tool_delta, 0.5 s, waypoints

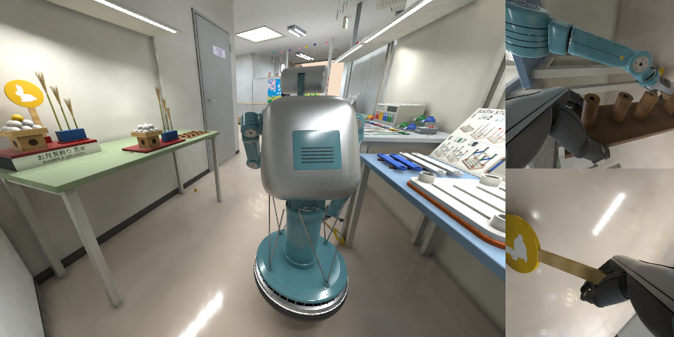R 520 853 1148, 44 41 80, -70 71 2, 0, tips 15 44 124, 22 54 126, 4 50 125. L 414 534 1109, 19 69 70, -97 5 22, 71, tips 14 -4 124, 21 -93 125, 4 -86 126. Base. Camera 1036, -1 37 93, 100 1 0

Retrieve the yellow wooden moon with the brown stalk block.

R500500500500500500500t500503499i499497500m500499500 L498492499499500499484t502479499i500518500m500501500 B500500500
